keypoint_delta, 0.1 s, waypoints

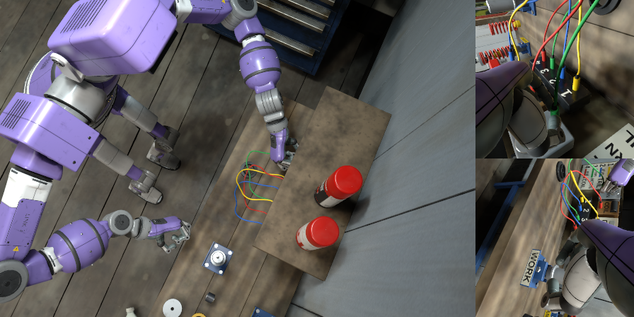R -128 1221 81, 43 67 -60, 76 8 64, 13, tips 18 27 107, 17 67 108, 6 44 74, -10 40 66. L 230 1190 336, 81 51 -29, 47 -26 84, 2, tips 17 -34 106, 18 -57 108, 6 -45 62, -10 -43 56. Base. Camera 1320, 3 96 28, 100 -3 0

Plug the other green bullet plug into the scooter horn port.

R500500500498499498505500504t500500500i500500501m500500500r500500500 L508500495499500497503497505t502488494i502511494m500500500r500500500 B500500500
